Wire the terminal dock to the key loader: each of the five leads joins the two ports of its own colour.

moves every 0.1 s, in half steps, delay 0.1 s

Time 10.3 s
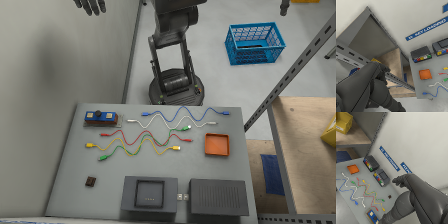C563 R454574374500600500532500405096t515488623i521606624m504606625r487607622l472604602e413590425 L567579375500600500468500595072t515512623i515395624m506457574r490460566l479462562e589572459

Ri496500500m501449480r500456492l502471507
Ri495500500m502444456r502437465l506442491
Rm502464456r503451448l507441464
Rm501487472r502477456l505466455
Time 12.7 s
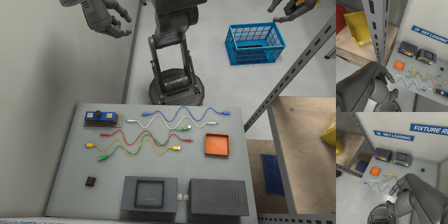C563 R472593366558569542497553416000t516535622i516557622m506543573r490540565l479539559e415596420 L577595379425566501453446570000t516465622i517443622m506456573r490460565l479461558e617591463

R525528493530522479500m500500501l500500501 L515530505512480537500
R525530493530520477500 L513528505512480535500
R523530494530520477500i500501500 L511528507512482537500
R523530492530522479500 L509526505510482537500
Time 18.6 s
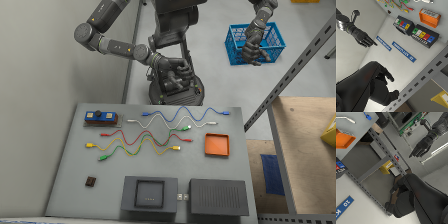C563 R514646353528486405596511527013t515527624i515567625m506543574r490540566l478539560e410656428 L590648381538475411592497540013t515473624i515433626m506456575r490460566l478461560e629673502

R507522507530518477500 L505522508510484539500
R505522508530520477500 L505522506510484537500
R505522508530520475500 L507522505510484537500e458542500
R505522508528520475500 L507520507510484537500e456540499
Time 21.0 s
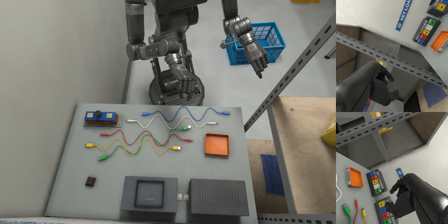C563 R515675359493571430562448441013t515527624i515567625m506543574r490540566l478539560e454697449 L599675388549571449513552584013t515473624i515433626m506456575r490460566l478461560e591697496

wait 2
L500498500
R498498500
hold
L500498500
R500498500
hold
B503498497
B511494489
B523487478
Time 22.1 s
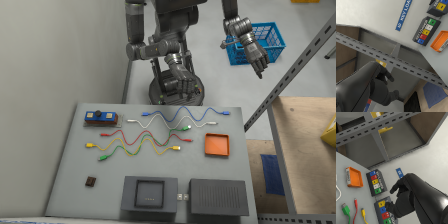C563 R514675359492571430562448441013t515527624i515567625m506543574r490540566l478539560e453697447 L598675387548571448513553584013t515473624i515433626m506456575r490460566l478461560e591697493

B535480467
B545473457
B552469451
B555466448
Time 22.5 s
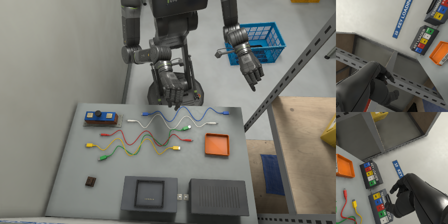C563 R495675342485571431556448435013t515527624i515567625m506543574r490540566l478539560e442697435 L582675361543571443522553582013t515473624i515433626m506456575r490460566l478461560e584697464

B555466447
B552468448
L499496506500500500500 B547472454
B539477462
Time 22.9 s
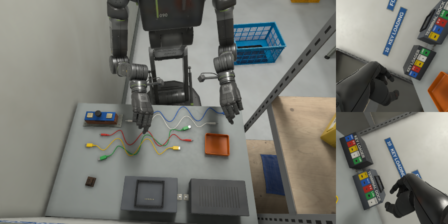C563 R465675320475571434545448427013t515527624i515567625m506543574r490540566l478539560e427697421 L553675326534571438534552578013t515473624i515433626m506456575r490460566l478461560e572697430

B529483473
B516490484
hold
hold
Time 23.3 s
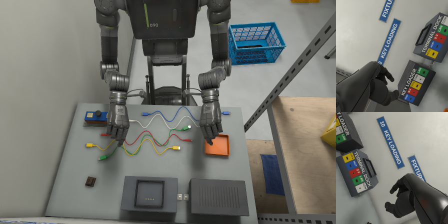C563 R448675312471571436540448424013t515527624i515567625m506543574r490540566l478539560e420697417 L537675312530571436539552576013t515473624i515433626m506456575r490460566l478461560e566697418

hold
hold
hold
hold
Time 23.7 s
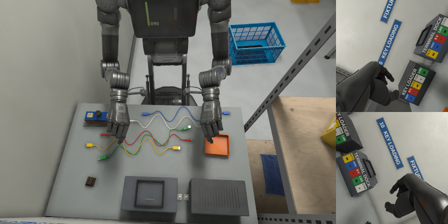C563 R450675313470571436540448425013t515527624i515567625m506543574r490540566l478539560e421697417 L539675314529571436539552576013t515473624i515433626m506456575r490460566l478461560e566697418

hold
hold
hold
hold
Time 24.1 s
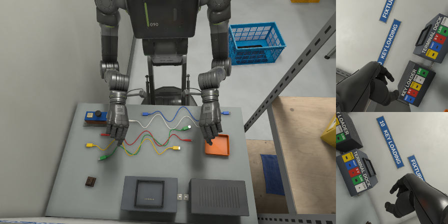C563 R449675313470571436540448424013t515527624i515567625m506543574r490540566l478539560e421697417 L538675313530571436539552576013t515473624i515433626m506456575r490460566l478461560e566697418

hold
R476518504506508503500 L480518502508494495500e497496490
R453540509515516507500 L460538506513488493500e494492479
R429562513521524512500 L441558508521480488500e488486463
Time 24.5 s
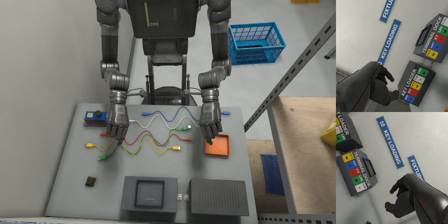C563 R447677313468572438539450422013t515527624i515567625m506543574r490540566l478539560e420697418 L536677313532572438538550578013t515473624i515433626m506456575r490460566l478461560e565696416

R421568516523528512500 L435568509525476487500e483480451
R415574517526530513500 L428572507527476485500e476472438
R415574517528530513500 L428576507527476485500e469468435
R415576517528530513500 L433576509527476485500e452472441
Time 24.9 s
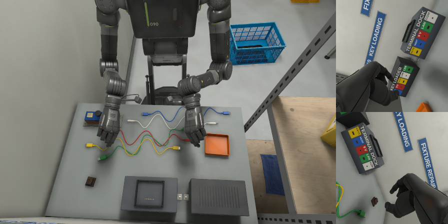C563 R431691317453577457527466410013t515527624i515567625m506543574r490540566l478539560e418698421 L524691315547577456530533589013t515473624i515433626m506456575r490460566l478461560e561692406

R415574517528530513500 L433574509527474485500e425480455
R413574517526530513500 L433574509527474487500
R417570517526530513500 L431572509525476487500e403478472
R427562514521526512500 L441562508523480490500e422470470
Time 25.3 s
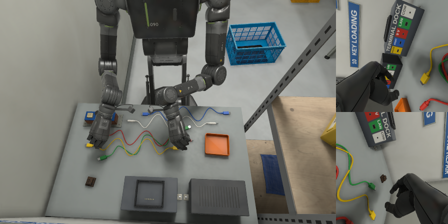C563 R415705321440578482510485402013t515527624i515567625m506543574r490540566l478539560e417698422 L512706318560577479516515598013t515473624i515433626m506456575r490460566l478461560e545688399

R445548512517520510500 L456548506517486490500e444468468
R471526507511512507500 L478528502510492495500e470480481
R490510505 Le487490491
hold
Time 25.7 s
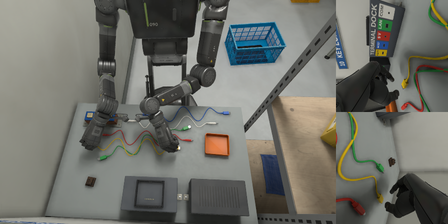C563 R404714323434576498498496400013t515527624i515567625m506543574r490540566l478539560e417697421 L504714319566575492507505600013t515473624i515433626m506456575r490460566l478461560e538684395

hold
hold
hold
hold
hold
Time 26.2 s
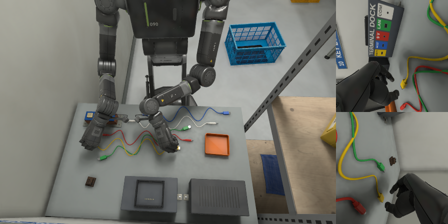C563 R404714323434575498498496400013t515527624i515567625m506543574r490540566l478539560e417697421 L504714319565575492508505600013t515473624i515433626m506456575r490460566l478461560e538684395

R504498502
hold
hold
hold
R498510502498500504500 L496512502500498498500e495494492
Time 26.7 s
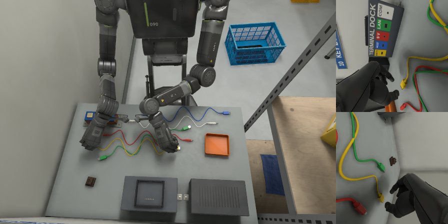C563 R405714323434575498498496400013t515527624i515567625m506543574r490540566l478539560e417697421 L504714319565575492508505600013t515473624i515433626m506456575r490460566l478461560e538684395

R496524504499500506500 L494526503499496494500e491488487
R498530504501500506500 L494530503499496494500e491486487
R500524504 L498526502e495490490
R502520502 L500522502500498500500e499494494
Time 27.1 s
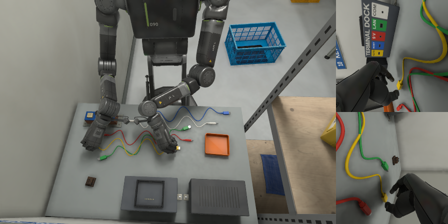C563 R404719323432573498498496400013t515527624i515567625m506543574r490540566l478539560e417698423 L503719319568573493506504600013t515473624i515433626m506456575r490460566l478461560e536682393

R502518502 L504520502e501496494
R500512502 L502512502
hold
Rt502499501 L504504502t502501501
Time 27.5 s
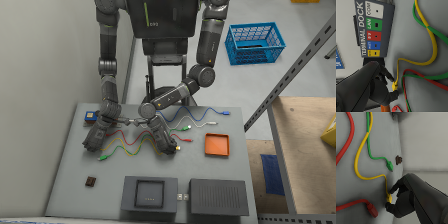C563 R404721323432573498498496400013t513527624i515567625m506543574r490540566l478539560e417698423 L503721319568573493505505600013t513473624i515433626m506456575r490460566l478461560e536681392

hold
Rt503498501
R496502500t502504500i500495500 Lt502496501i500506500
R494500501t502505500 L506500499t502495500e507496493
Ri500495500 Lt502494500i500506500e507494491
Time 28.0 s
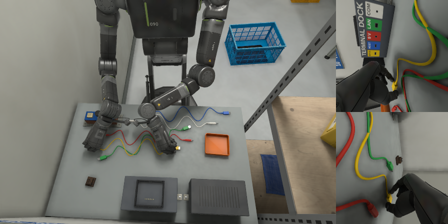C563 R404721323432573498498496400010t513529624i515564626m506543574r490540566l478539560e417698423 L503721319568573494505504600010t513472625i515436626m506456575r490460566l478461560e536681391

R496498498t502505500i501494500 L506500497t502493499i500502499
Rt502505500i500499500 Lt502494500
Rt502505500i500501500 Lt502498500i500502500
Rt501503499i500496499 Lt503495499i501507499m500500499r500500499l501500499
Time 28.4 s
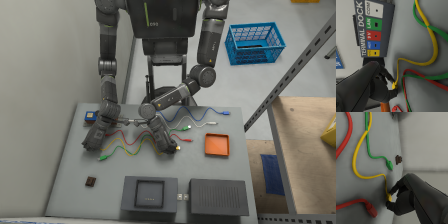C563 R403721323432573498498496400006t514531625i516562626m506543574r490540566l478539560e417698423 L503721319568573494505504600006t513468625i515438625m506456575r490460566l478461560e537680391

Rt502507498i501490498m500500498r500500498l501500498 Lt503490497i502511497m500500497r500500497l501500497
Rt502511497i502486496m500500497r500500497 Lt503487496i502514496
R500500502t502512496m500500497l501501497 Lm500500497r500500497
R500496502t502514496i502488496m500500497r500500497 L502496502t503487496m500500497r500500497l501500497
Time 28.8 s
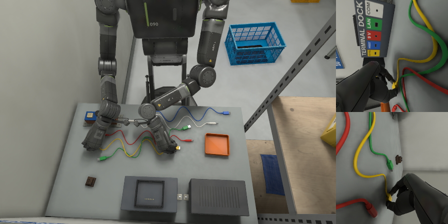C563 R403721323432573498498496400004t513532624i516559626m506544571r490540564l479539558e417698423 L503721319568573493505504600004t513468625i516441626m506456572r490460563l479461557e537680391

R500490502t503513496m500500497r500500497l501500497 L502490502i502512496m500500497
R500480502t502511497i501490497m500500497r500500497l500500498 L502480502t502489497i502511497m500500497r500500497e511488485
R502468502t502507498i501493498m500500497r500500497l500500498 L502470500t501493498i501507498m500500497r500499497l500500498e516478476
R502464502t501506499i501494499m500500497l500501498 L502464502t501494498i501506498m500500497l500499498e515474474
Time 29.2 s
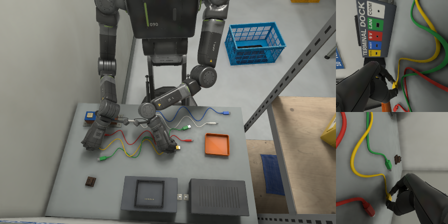C563 R403719323432573498498496400004t514532624i516559626m506544568r490540561l479540555e416698423 L503719319568573493505504600004t514468625i516441626m506456568r490460560l479461554e539678388

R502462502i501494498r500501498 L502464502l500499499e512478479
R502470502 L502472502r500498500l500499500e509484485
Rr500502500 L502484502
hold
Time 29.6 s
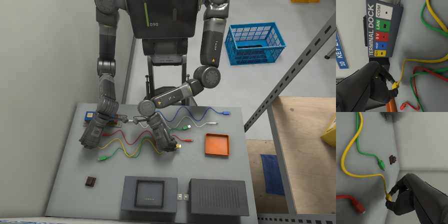C563 R403713323432573498498496400005t514531625i516559626m506544566r490541559l479541553e416697421 L503714319568573493505504600005t514468624i516441626m506456566r490458559l479460554e541675385

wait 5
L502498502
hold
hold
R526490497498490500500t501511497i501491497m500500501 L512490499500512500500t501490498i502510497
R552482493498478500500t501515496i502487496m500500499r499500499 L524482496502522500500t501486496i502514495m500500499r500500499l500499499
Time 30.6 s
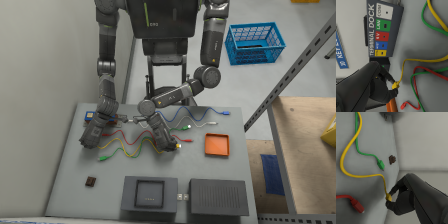C563 R403714323432573498499496400005t514531625i516559626m506544566r490542559l479541553e416697421 L503714319568573493505504600005t514468624i516441626m506456566r490458559l479460554e542675385

R577474490500468500500t501515495m500501498r499501498l500501499 L535474490502532502500m500500498r500499498l500499498
R587468489500462500500r500501497l500501498 L539472490502538502500t501486496m500500497
R591470487500460500500t502514496i502486495m500501498 L543472488500540502500r499499498
R593472486500458500500 L543474488502542502500
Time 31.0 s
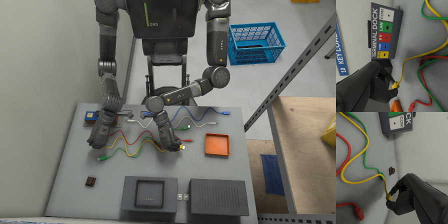C563 R417709320434573483520495402004t513533624i516560626m506545565r490543557l478541552e417697420 L509709316565574480527503596004t514468624i516442625m506456564r490457557l478459552e558675385

R595478486500458500500 L543478488502542502500
R601482484500458500500 L545482487502542502500
R605488483500458500500 L549488487502540502500e592474515
R605492483500458498500 L549490485502540504500
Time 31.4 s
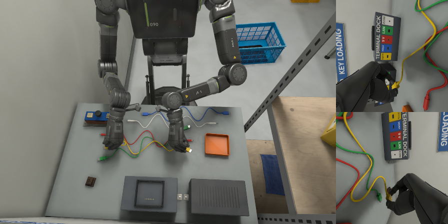C563 R436706316441573466546496411005t513532624i516559626m507545564r490543557l478542551e419696417 L517706313556574464552502585004t514468624i516442625m507456563r489457557l478459552e575672387

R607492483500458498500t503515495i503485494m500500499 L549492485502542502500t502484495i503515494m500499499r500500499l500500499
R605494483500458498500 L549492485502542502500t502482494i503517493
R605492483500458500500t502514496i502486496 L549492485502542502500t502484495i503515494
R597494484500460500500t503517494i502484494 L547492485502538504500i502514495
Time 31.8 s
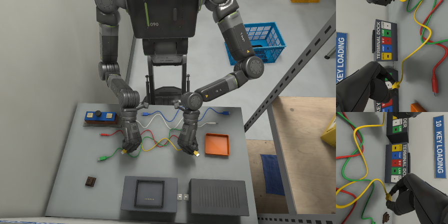C563 R457705312452573451568496427005t513532624i517558625m507545563r490543557l478542551e422694411 L526705309544576451573501568004t514468624i516442625m507455562r490457556l478458551e590665391

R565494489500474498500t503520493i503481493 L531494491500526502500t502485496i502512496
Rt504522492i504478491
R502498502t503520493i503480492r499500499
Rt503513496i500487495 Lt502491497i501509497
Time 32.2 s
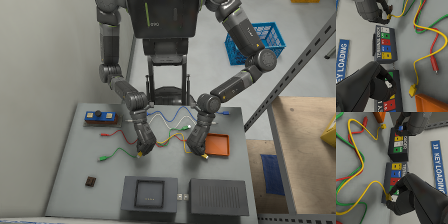C563 R468704309460573445578496438004t513533624i518558626m507545563r490543557l478542551e424693408 L531704307535576446583502556000t514459623i517449623m507455562r490457556l478459551e596662393

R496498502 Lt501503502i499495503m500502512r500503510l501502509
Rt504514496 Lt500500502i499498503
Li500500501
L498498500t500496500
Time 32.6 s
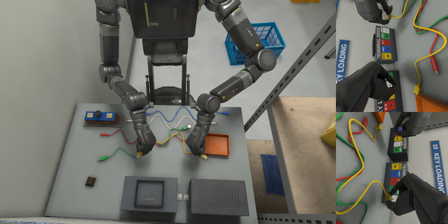C563 R468704309461574445578495438005t513532624i516559626m507545563r489543556l478542551e423693408 L531704307535576446583502556000t515461624i516445626m507457573r490460564l478461558e596662393

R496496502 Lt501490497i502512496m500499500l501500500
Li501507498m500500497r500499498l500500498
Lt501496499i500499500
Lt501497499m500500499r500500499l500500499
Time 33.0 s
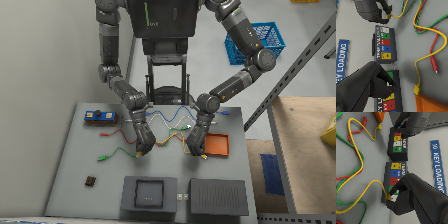C563 R468704309461574445578495438005t514532624i516559626m507545563r489543556l478542551e423693408 L531704307535576446582502556000t514460625i517450625m507456572r490460565l479461558e596662393

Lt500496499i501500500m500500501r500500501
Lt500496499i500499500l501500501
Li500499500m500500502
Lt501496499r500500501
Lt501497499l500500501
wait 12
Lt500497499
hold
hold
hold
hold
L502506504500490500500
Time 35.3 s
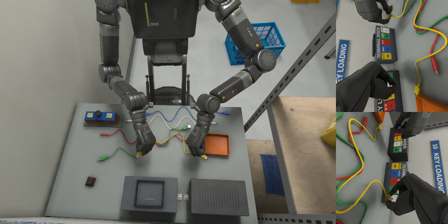C563 R468704309461574445578495438005t514532624i516559626m507545563r489543556l478542551e423693408 L531704307535576446582502556000t514461625i517450625m507456574r490460566l479461560e596662393

L505514508498482500500t500501499i499495501
L505524510498472500500t500508500i498486502
L507526511496468500500t501512500i498480502
L507530511498464500500i498484500
